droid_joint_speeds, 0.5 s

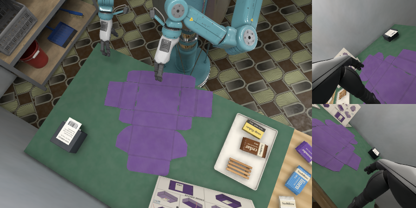R joints 10 43 -2 138 34 -96 31, 399 -297 997, 0 0 -100, 100 0 0, 96, tips 15 -12 123, 21 106 124, 4 106 125. L joints 80 10 -56 102 39 -112 65, 505 24 1143, 0 0 -100, -100 0 0, 96, tips 15 12 123, 21 -106 124, 4 -106 125. Torso joints 358. Base. Camera 858 185 1847, -26 -18 -95, -34 94 -8

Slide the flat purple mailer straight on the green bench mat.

[0.00, 0.00, 0.00, 0.00, 0.00, 0.00, 0.00, 0.00, 0.000, 0.000, 0.000, 0.000, 0.000, 0.000, 0.000, 0.000, 0.000, 0.00, 0.00, 0.00, 0.00, 0.00, 0.00, 0.00, 0.00, 0.000, 0.000, 0.000, 0.000, 0.000, 0.000, 0.000, 0.000, 0.000, 0.000, 0.057, 0.106, -0.185]
